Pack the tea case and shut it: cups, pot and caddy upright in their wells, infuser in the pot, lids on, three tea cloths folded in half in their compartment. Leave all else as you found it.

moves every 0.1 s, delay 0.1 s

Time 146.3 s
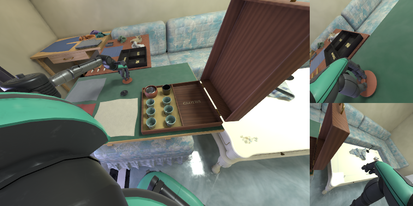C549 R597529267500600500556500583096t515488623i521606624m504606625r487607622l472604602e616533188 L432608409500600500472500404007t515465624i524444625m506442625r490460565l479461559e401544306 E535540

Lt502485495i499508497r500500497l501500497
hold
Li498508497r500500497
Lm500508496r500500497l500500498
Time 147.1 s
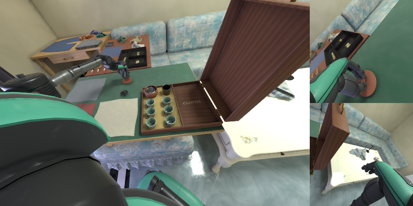C549 R597529267500600500556500583096t515488623i521606624m504606625r487607622l472604602e616533188 L432608409500600500472500404005t515464624i523445625m506442625r490460559l479461553e401544306 E535540

L500490500
L500490500r499499499l500499499
L500491500
L500492500
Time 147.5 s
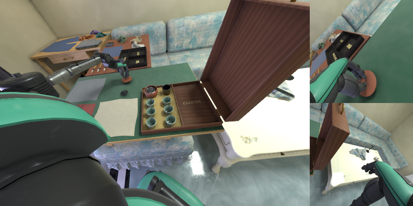C549 R597529267500600500556500583096t515488623i521606624m504606625r487607622l472604602e616533188 L432605408500600500472500404005t515464624i523445625m506442625r490459557l479460551e400543306 E535540

L500495500r500498499l500499500
hold
hold
hold
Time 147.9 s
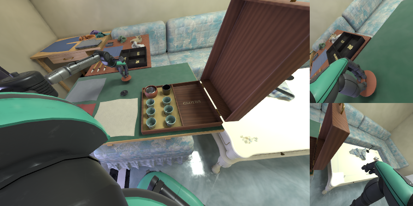C549 R597529267500600500556500583096t515488623i521606624m504606625r487607622l472604602e616533188 L432603409500600500472500404005t515464624i523445625m506442625r490457556l478458551e400542306 E535540

L500494500
L500487500
L500479500
L501474499
L505472494500501500500
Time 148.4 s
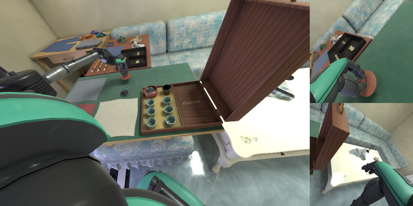C549 R597529267500600500556500583096t515488623i521606624m504606625r487607622l472604602e616533188 L432598408500600500472500404005t515464624i523445625m506442625r490457556l478458551e399541306 E535540

L512474488500503500500
L521481480500507500500
L528490473500510500500
L531497469499511500500
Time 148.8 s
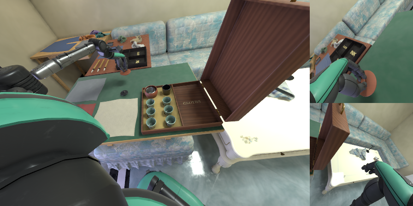C549 R597529267500600500556500583096t515488623i521606624m504606625r487607622l472604602e616533188 L436589405500600501469500405005t515464624i523445625m506442625r490457556l478458551e396536303 E535540

L532499469499510499500
L533500469500510499500
L533500468499510500500
L532499469499510500500
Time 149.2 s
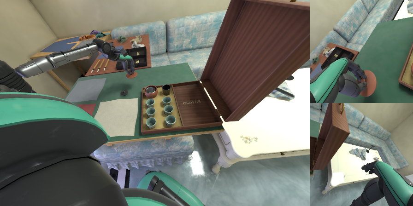C549 R597529267500600500556500583096t515488623i521606624m504606625r487607622l472604602e616533188 L451587391500600501454500411005t515464624i523445625m506442625r490457556l478458551e393530299 E535540

L532499469500511499500
L532499469500511499500e498501498
L532499469499510499500
L531498471500510499500
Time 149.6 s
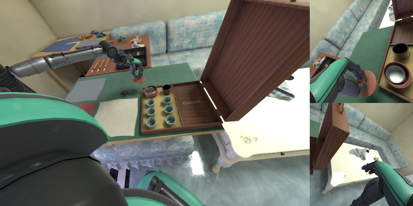C549 R597529267500600500556500583096t515488623i521606624m504606625r487607622l472604602e616533188 L465587377500600500440500420005t515464624i523445625m506442625r490457556l478458551e392528298 E535540

L529500472500509500500
L525502477500508500500
L519504481499507500500
L511507489
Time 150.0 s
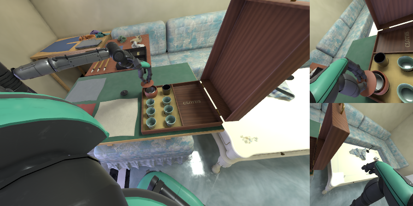C549 R597529267500600500556500583096t515488623i521606624m504606625r487607622l472604602e616533188 L477587366500600501430500428005t515464624i523445625m506442625r490457556l478458551e393529299 E535540

L505510495
hold
L500502500
hold
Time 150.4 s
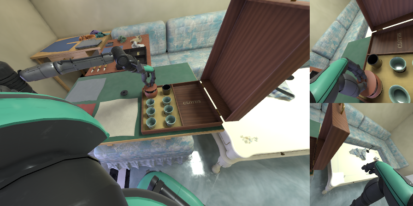C549 R597529267500600500556500583096t515488623i521606624m504606625r487607622l472604602e616533188 L480591363500600500428500431005t515464624i523445625m506442625r490457556l478458551e393531300 E535540

hold
L499504500
L498508501
L499508501
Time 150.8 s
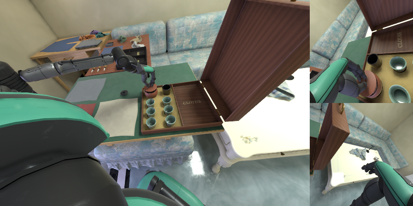C549 R597529267500600500556500583096t515488623i521606624m504606625r487607622l472604602e616533188 L480592363500600500428500431005t515464624i523445625m506442625r490457556l478458551e393531300 E535540

L499505500
L500504500
L500504500
L500504500
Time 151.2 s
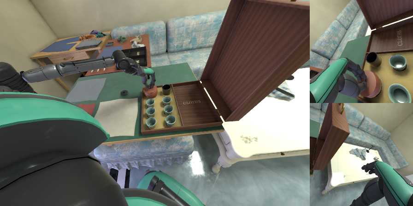C549 R597529267500600500556500583096t515488623i521606624m504606625r487607622l472604602e616533188 L480595363500600500428500431005t515464624i523445625m506442625r490457556l478458551e393531300 E535540

L500503500
L500502499
hold
hold
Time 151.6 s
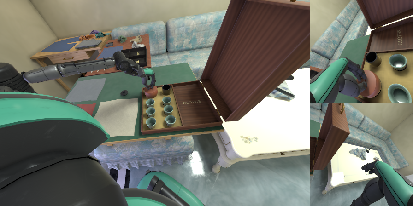C549 R597529267500600500556500583096t515488623i521606624m504606625r487607622l472604602e616533188 L480596363500600500428500431005t515464624i523445625m506442625r490457556l478458551e394532300 E535540

hold
Lt500493498i499503499m500505498
Lt500499500i500501500m500501500
Lt500501500i500499500m500499500
Lt500502500i500498500m500498500
Lt500502500i500498500m500497500
Lt500503500i500497500m500497500
Lt500508500i500488500m500491500r500502504l501502502
Lt500510500i500486500m500490500r500501503l500501503
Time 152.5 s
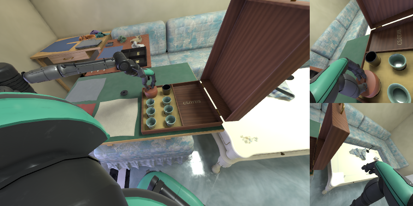C549 R597529267500600500556500583096t515488623i521606624m504606625r487607622l472604602e616533188 L480596363500600500428500431012t515467624i524442625m506439625r490457556l478458551e394532300 E535540

Li500489500r500502507l501502506
Ll500500504
Lr500500504l500500502
Lr500500502l500500502
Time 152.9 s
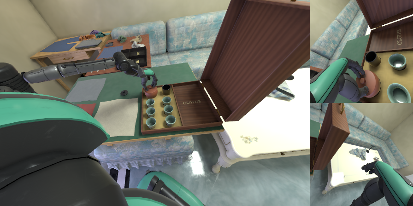C549 R597529267500600500556500583096t515488623i521606624m504606625r487607622l472604602e616533188 L480596363500600500428500431032t515476624i524429625m506429625r490459561l478460555e394532300 E535540

Lr500500502
hold
Lr500500502l500500501
Lr500501501
hold
Ll501501501
hold
L500496500
L500490501
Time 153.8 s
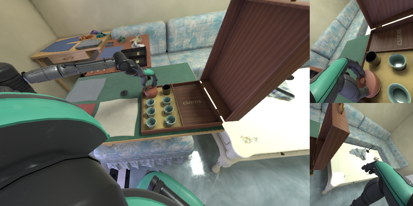C549 R597529267500600500556500583096t515488623i521606624m504606625r487607622l472604602e616533188 L480596363500600500428500431034t515477624i524429625m506429625r490460566l479461559e394532300 E535540

L497484501501499500500
L492480502
L483483504500497500500t500501500i500499500m501499500
L471492507500493500500
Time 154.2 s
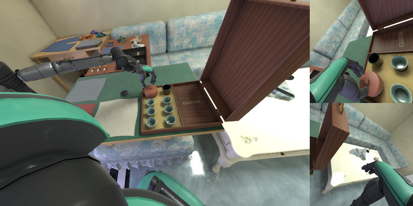C549 R597529267500600500556500583096t515488623i521606624m504606625r487607622l472604602e616533188 L478590364500600501429501430034t515477624i524429625m506429625r490460566l479461560e392529298 E535540

L462500509500491500500t500502500m500498500
L459503510499491500500
L458503510499490500500i500499500
L458503511500490500500
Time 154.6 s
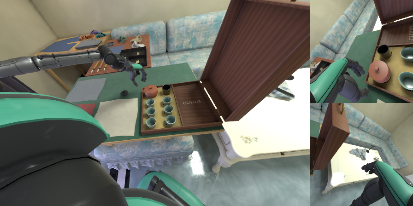C549 R597529267500600500556500583096t515488623i521606624m504606625r487607622l472604602e616533188 L464589367500600500437500422036t514479624i524428625m506427625r490460566l479461560e389520292 E535540

L458503510500491500500t501501500i500499500m500499500
L458503510500491500500i500499500
L462505510500491500500t500501500
L467509509500492501500
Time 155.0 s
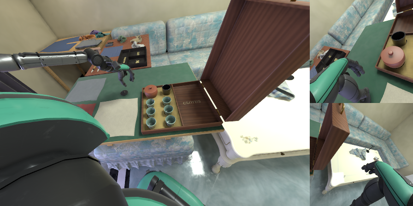C549 R597529267500600500556500583096t515488623i521606624m504606625r487607622l472604602e616533188 L446590371501600500449500414038t515480624i524427625m506426625r490460566l479461560e387514286 E535540

L475515507500495501500
L485519505
L492519503
L495516502
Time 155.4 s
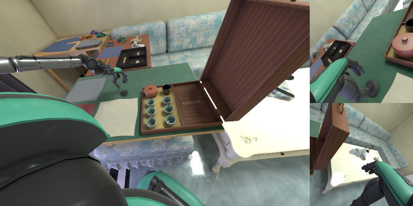C549 R597529267500600500556500583096t515488623i521606624m504606625r487607622l472604602e616533188 L435596374500600500456500410039t515480624i524426625m506426625r490460566l479461560e387514285 E535540

L497510501
L498504500
hold
hold
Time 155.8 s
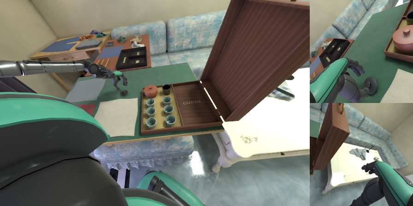C549 R597529267500600500556500583096t515488623i521606624m504606625r487607622l472604602e616533188 L433601375500600500456500410039t515480624i524426625m506426625r490460566l479461560e387515287 E535540

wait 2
L500503499t500498500i500501500m500501500
L500507499t501494500i500503500m500503500r500499498l500500499
L500509498t500498500i500501500m500501500r500499500l500499500
L499509499t500493499i500503499m500503499r500500499l500500499
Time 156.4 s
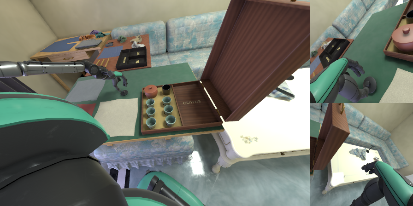C549 R597529267500600500556500583096t515488623i521606624m504606625r487607622l472604602e616533188 L433602375500600500456500410036t515478624i524427625m506427625r490460566l479461559e388516287 E535540

L499508499t500502500i500501500m500501500r500500501l500500501
L500506499i500499500m500499500
L500505499t500499500i500501500m500501500l501500500
L500505500t500500501i500501500m500501500
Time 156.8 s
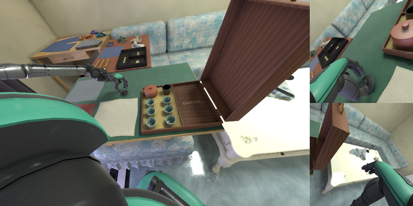C549 R597529267500600500556500583096t515488623i521606624m504606625r487607622l472604602e616533188 L433606375500600500456500410033t515476624i524429625m506429625r490460566l479461560e388517288 E535540

L500506500t500497500
L500505500t501491498i499504499m500505499r500500497l500500498
L500503500t500501500i500500501m500500501r499500500l500500501
Lr500500501l500500501
